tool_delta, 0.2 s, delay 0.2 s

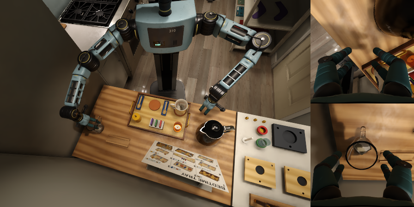R -520 901 255, 1 100 0, 98 -1 -22, 92, tips 18 -54 132, 19 55 132, -19 55 131, -19 -55 132. L 261 929 345, -6 100 -6, -72 -8 -69, 47, tips 19 32 130, 19 -31 131, -19 -31 131, -19 31 131. Base. Camera 1035, -8 92 39, 100 9 0

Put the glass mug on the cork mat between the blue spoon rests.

R500500528500500511487t500503500i500496500m500494500r500505500 L500500500500500500501t500499500i500500500m500500500r500500500
